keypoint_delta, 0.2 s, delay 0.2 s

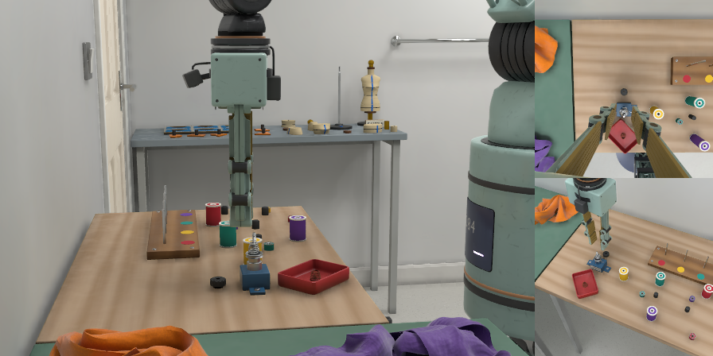R -43 259 1117, -1 100 0, 2 0 100, 38. Camera 389, 0 19 98, 100 1 0

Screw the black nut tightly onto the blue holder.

R461551495510501501494501500
